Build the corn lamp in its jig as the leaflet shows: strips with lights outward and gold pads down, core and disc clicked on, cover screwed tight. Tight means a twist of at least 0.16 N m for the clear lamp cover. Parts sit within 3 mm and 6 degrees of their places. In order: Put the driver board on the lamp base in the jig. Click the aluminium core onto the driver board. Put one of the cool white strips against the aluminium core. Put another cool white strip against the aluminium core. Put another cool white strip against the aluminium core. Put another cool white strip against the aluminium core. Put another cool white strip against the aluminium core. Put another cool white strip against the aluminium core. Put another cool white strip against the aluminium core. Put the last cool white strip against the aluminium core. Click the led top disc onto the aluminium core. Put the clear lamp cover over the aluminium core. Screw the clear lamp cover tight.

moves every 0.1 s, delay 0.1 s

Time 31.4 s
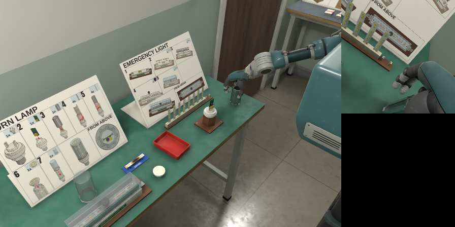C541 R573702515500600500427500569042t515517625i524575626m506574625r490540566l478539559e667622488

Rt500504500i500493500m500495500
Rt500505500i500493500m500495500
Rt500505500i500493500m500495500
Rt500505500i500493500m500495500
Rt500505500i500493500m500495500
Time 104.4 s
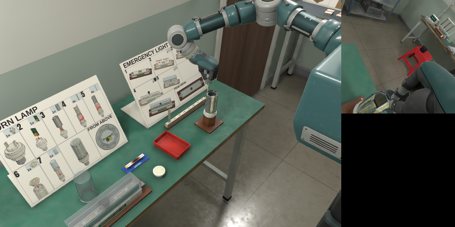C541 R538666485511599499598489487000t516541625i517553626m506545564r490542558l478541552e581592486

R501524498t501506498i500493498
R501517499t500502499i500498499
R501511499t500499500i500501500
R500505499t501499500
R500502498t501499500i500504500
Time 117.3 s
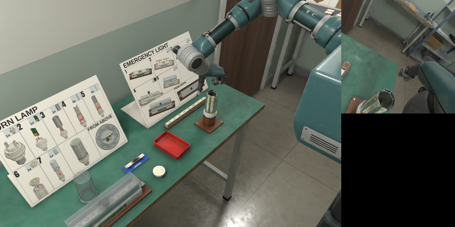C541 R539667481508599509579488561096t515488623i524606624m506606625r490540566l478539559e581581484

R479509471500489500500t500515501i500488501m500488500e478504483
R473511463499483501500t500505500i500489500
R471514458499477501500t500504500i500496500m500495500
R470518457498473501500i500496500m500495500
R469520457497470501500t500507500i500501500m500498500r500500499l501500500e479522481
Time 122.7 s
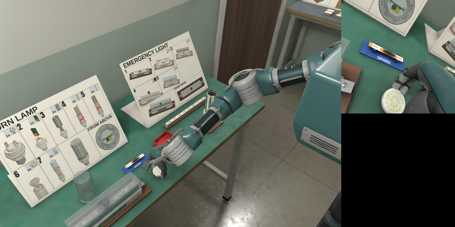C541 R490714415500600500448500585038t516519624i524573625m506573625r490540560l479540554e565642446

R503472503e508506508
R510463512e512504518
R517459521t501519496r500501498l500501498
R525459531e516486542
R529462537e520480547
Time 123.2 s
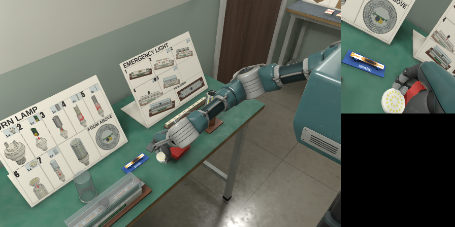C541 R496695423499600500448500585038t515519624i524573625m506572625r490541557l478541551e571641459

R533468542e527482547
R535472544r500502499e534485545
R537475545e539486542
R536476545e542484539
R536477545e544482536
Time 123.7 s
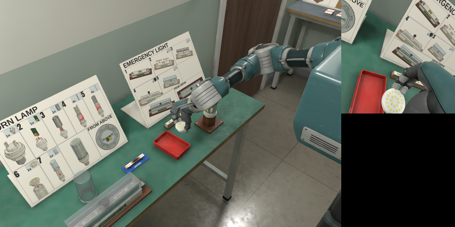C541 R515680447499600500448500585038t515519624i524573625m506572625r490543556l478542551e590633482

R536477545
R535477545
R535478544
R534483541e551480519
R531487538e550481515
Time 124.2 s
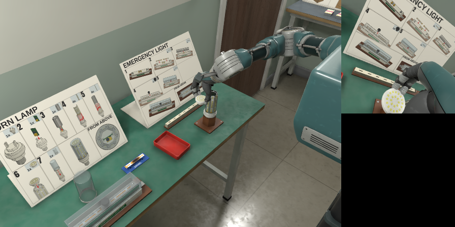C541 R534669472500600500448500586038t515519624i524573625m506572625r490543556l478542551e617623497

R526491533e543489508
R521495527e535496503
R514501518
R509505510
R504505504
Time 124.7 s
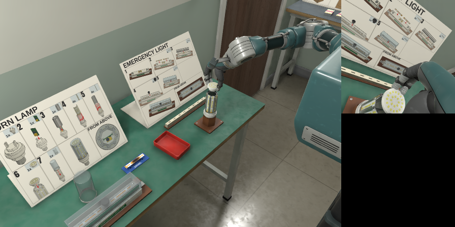C541 R544668485500600500448500586038t515519624i524573625m506572625r490543556l478542551e633620499

hold
hold
R500500498
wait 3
R499499497t503519496
hold
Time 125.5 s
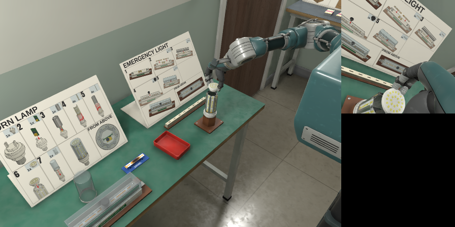C541 R544669485500600500448500586038t515519624i524573625m506572625r490543556l478542551e633620498

hold
hold
R498501496500498499500
R497503495
R497504496
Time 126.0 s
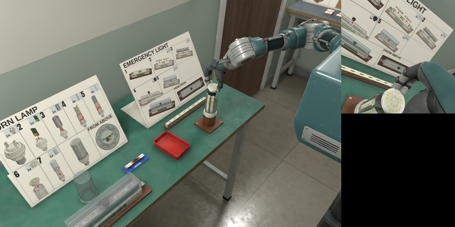C541 R543669484501600500447501585038t517519624i524573625m506572625r490543556l478542551e632621498

R499505498
R501507498
R501508499t500519496
R500508499
R500507499
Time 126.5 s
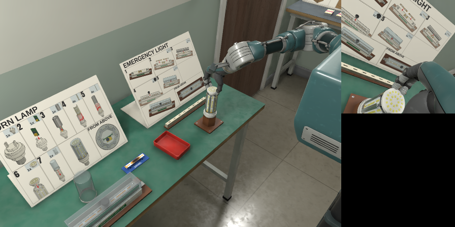C541 R543673484501600500447501585038t516519624i524573625m506572625r490543556l478542551e632623498

R500504498
hold
hold
R500502499
R500505499501501500500
R500506499
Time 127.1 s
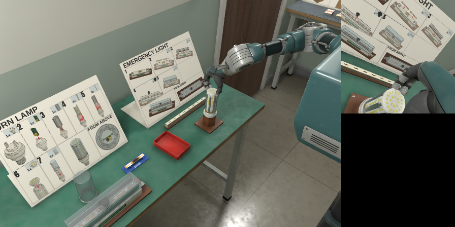C541 R543675484501600500447501585038t516519624i524573625m506572625r490543556l478542551e632624498

R500506498
R500506499
hold
R501502498
R501499498
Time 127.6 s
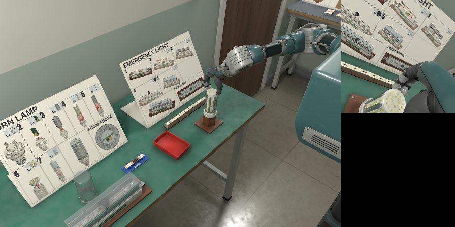C541 R543675484501600501447500585038t515519624i524572625m506572625r490543556l478542551e632624497

R501497498
R501495498
hold
R500496498500500500500
hold
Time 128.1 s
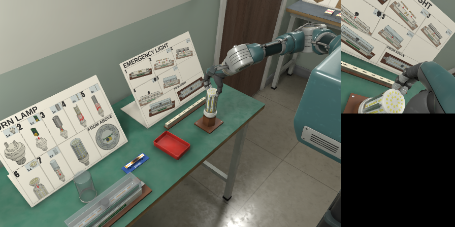C541 R543674484501600500447500585038t515519624i524573625m506572625r490543556l478542551e632623498

Rt503520496m500492498
R500499499
R500501499
R500503499t502518496i499491498
R500503499t501509499i499495499m500496499
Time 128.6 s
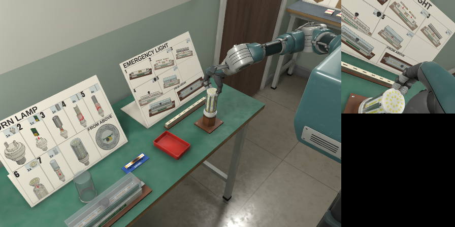C541 R543675484501600500447501585038t516519624i524573625m506572625r490543556l478542551e632624498

R500502498t499500500i499500500m500501500
Rt500499500i500501500
Rt500499500i500502500m500502500
Rt500498500i500502500m500502500
Rt500499500i500501500m500501500
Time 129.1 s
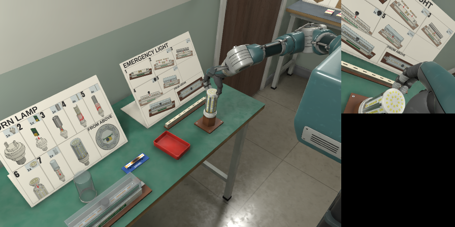C541 R543675484501600500447501585043t516517624i524575625m507575625r490543556l478542551e632624497

Rt500497500i500503500m500503500
Rt500498500i500503500m500504500r500499502l500499501
Rr500496503l501497503
Rt499500500r500499505l501498505
R500494499r500499504
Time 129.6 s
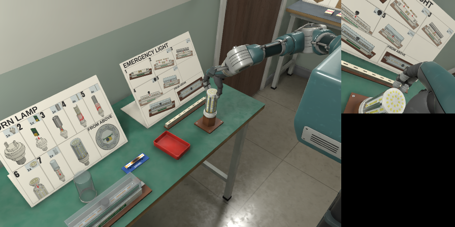C541 R543675484501600500447501585049t516514624i524578625m507579625r490540559l479539554e632624497

R500485499r499502505
R500479499r500499505l500501503e499489503
R500479498e499487504
R500485498r500499503l500500502e499492502
Rl500500501
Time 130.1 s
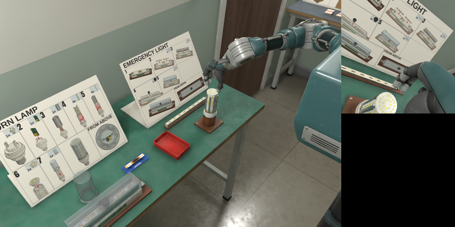C541 R543667484501600500448500585049t515515624i524578625m507579625r490540565l478540558e631620499

hold
Rl500500501
hold
B500504506
Rl501499501 B501513520
B503526538
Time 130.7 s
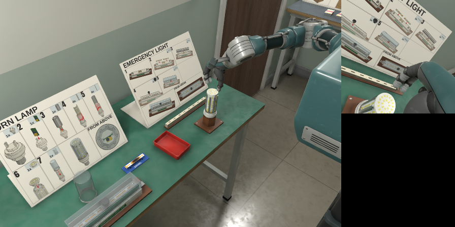C541 R542667483501600500447501585049t515515624i524578625m507579625r490540566l478540559e627620498

B504536553
B504541560
B503541560
B503536552
B502525538
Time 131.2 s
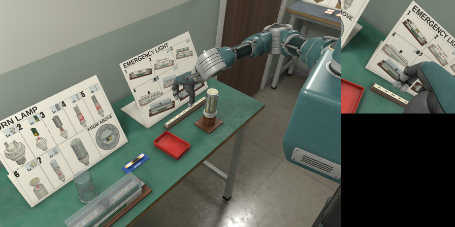C541 R506667452502600501431501572049t515515624i524578625m507579625r490540566l479539560e587620484

B501512519
hold
hold
hold
hold
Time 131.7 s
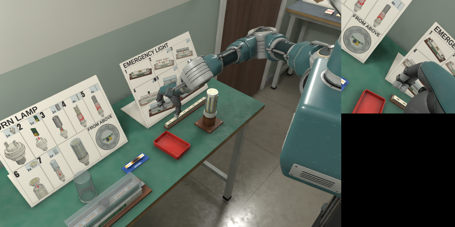C541 R500667445501600500427501569049t515515624i524578625m507579625r490540566l479539560e582620482

hold
hold
hold
hold
R489502490500497500500t500496500i500504500m500504500
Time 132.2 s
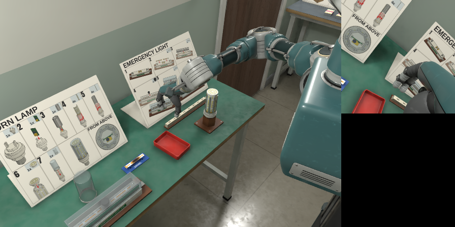C541 R500667444501600500427501569049t515515624i524578625m507579625r490540566l479539560e581620481

R476504481500494500500t500491500i500510500m500509500
R465506473500489500500t500486500i500514500m500514500
R460507470500485500500
R457508467500482501500e467503484
R456508466500480501500e467500483
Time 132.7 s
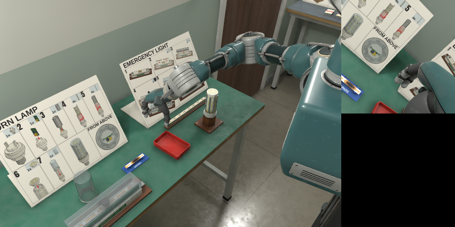C541 R484670433502600500416501554076t515502624i524592626m507593625r490540566l479539560e565623474

R455508466500478501500e468501481
R455508466500476501500e469502479
R454507465499476502500e470501477
R454508465499477502500e469500474
R455508465499477501500
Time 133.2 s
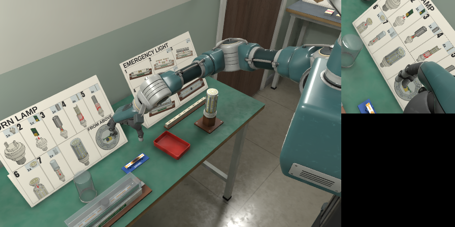C541 R459675415501600500401501515078t515500624i524593625m507593625r490540566l479539560e547623462

R455508466500477501500
R455507467500479502500
R457508468499482502500
R462507470499486501500
R468507475500490501500
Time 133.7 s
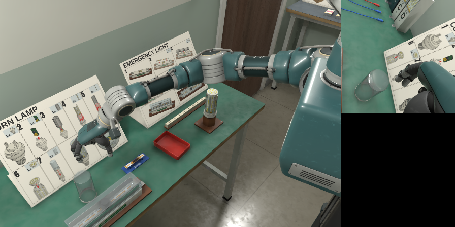C541 R436679398501600500403501478078t515500624i524593625m507593625r490540566l479539560e531623441

R479511483500495501500
R489515491
R497510497
R500503499
R501500500500500501500
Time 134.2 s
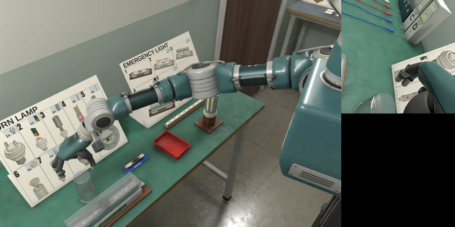C541 R427685392500600500404501471078t515500624i524593625m507593625r490540566l479539560e526624430

hold
R502501500t500503500i500497500m500497500
R504509498i500499500m500499500
R506517497t500509501i500496501m500496500r500500498l500500498e501506498
R505521497t500501500i500499500m500499500r500499500l500500499
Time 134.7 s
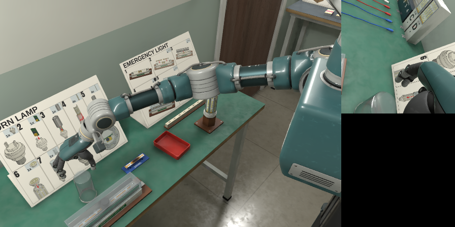C541 R428687391500600500404500471074t515502624i524591625m507592625r490540566l479539560e527626430

R503520500t500506500i500496500m500496500r500500499
R502518499t500498499i500501499m500499500r500500501l500500501
R501513499t500502500i499500500m500497500
R501506499t500497500i500501500m500501500
hold
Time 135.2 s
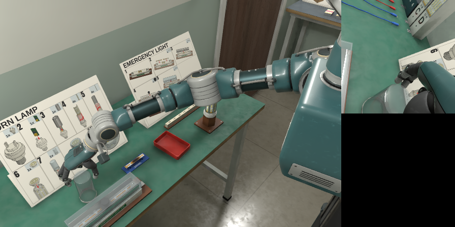C541 R429697391500600500404500471068t515506624i523590625m506588625r490540566l478539559e527630428

Rm500501500
Rt500502500i500498500m500497500
Rt500504500i500496500m500495500
Ri500496500m500495500
Rt500504500i500496500m500495500
Rt500504500i500496500m500495500
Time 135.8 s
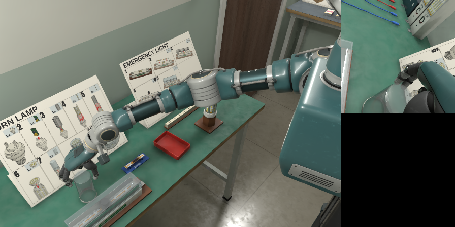C541 R429697391500600500404500471062t515508625i524586626m506585625r490540566l478539560e527630428

Rt500504500i500495500m500495500
Rt500504500i500495500m500495500
Rt500504500i500495500m500495500
Rt500499500i500495500m500499500
Ri500499500
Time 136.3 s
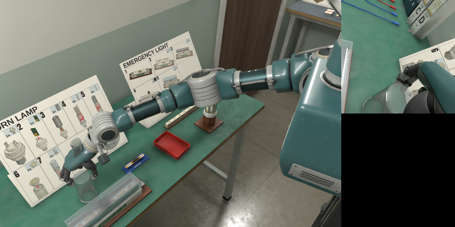C541 R429697391500600500404500471053t515511625i524580626m506579626r490540566l478539560e527630428

Rt500507499i500498499m500497499r500500499
Rt501515498i500496499m500494498r500500497l501500497
Rt501520498i499492499m500491498
Rt501517498r500500497
Rt501518498i499490499m500490498r500500497l501501497
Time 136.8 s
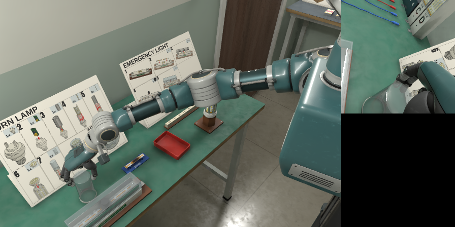C541 R429697391500600500404500471050t515513624i524579625m506578625r490540563l479539557e527630428

hold
Rr500500497
Rr500500497l500500498
hold
R502499500r500501497l500500498
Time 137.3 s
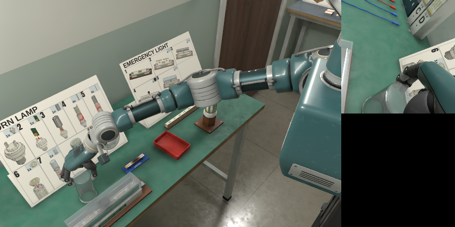C541 R429697391500600500404500471050t515513624i524578625m507577625r490540559l479540553e527630428

hold
hold
Rr500501499l500501499
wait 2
R502487499r499501499l500501499
R502474499
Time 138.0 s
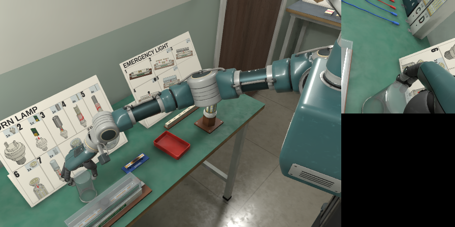C541 R429695391500600500404500471050t515513624i524578625m507577625r490541557l478541551e528629429

R501463500
R501458499
R501457498e497478510
R502460499e496478508
R501466499
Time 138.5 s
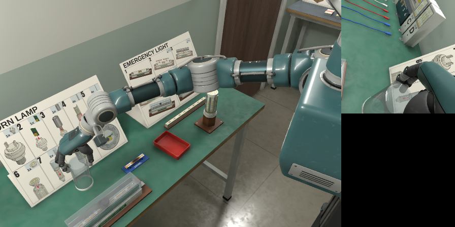C541 R429674392500600500404500471050t515513624i524578625m507577625r490542556l478542551e527619436

R501473499
R501485499
R501494499
hold
hold
B500499499
